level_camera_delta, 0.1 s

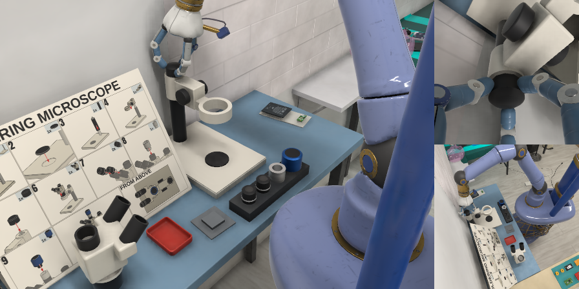R -112 447 930, -28 96 2, -58 -15 -80, 32, tips 0 -24 145, 21 10 144, -20 14 144. Base. Camera 678, -1 59 81, 100 2 0

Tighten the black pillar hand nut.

R499501500500551498485t500529484i464482474m531478478 B500500500
